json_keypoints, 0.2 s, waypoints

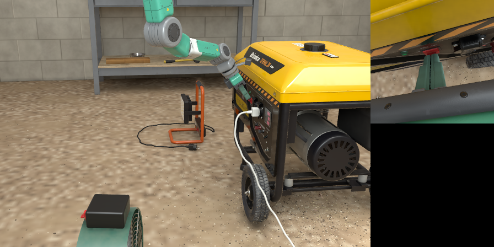R -264 412 459, -8 58 -81, 100 1 -8, 0. Base. Camera 1381 -27 912, -94 10 -32, 11 99 0
{"arm": {"points": [-255.4, 342.4, 556.4, -274.4, 411.4, 459.5, -254.5, 411.7, 457.9]}, "base": [0.0, 0.0, 0.000]}

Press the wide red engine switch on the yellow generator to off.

{"arm": {"points": [-255.6, 343.3, 545.7, -282.7, 411.6, 449.3, -247.9, 412.2, 446.2]}, "base": [0.0, -0.1, 0.000]}
